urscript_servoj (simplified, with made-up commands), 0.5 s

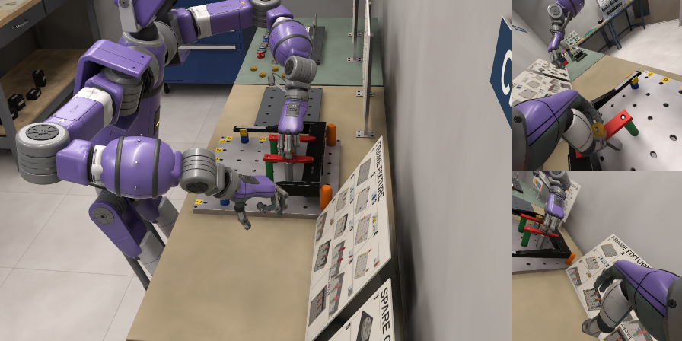R joints 85 102 -78 114 117 -38 -38, 393 -380 164, 14 10 -98, 80 57 17, 62, tips 15 8 124, 23 85 125, 6 85 126, -10 41 66. L joints 114 31 -112 103 117 -41 -41, 413 -17 107, 0 1 -100, 12 99 1, 21, tips 15 -29 124, 24 -65 125, 6 -65 125, -10 -42 56. Torso joints 495. Base. Camera 557 -1335 924, -15 82 -55, 99 14 -6
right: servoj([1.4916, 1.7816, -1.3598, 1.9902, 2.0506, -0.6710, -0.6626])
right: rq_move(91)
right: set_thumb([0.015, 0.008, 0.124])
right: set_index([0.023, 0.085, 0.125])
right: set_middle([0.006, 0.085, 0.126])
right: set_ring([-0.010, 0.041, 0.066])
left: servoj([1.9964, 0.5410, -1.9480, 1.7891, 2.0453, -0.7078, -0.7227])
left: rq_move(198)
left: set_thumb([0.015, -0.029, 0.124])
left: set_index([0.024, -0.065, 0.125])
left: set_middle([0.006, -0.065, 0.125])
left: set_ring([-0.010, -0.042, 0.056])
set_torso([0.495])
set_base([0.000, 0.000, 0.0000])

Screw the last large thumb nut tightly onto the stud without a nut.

right: servoj([1.4916, 1.7840, -1.3604, 1.9927, 2.0516, -0.6701, -0.6634])
right: rq_move(92)
left: servoj([1.8436, 0.2659, -1.7502, 1.3218, 2.2391, -1.4633, -1.7389])
left: rq_move(237)
left: set_thumb([0.018, -0.057, 0.113])
left: set_index([0.022, -0.050, 0.120])
left: set_middle([0.006, -0.050, 0.119])
left: set_ring([-0.010, -0.043, 0.055])
set_base([0.000, 0.000, 0.0001])
